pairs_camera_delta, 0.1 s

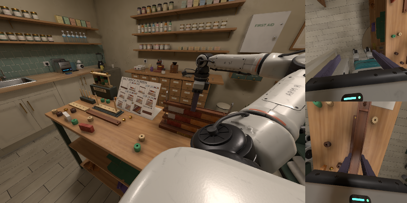R 243 35 600, 0 88 48, 45 -43 78, 37. L -299 45 -13, 0 88 48, 46 -43 78, 128. Base. Head -63 29. Camera 525, 0 -88 -48

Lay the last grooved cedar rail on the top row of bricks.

R: position x=+0 y=+1 z=+1 rotation rx=-0.2 ry=-0.1 rz=+0.1 grip=+10 | L: position x=+0 y=+0 z=+0 | base forward=+0 left=+0 turn_left=+0.0
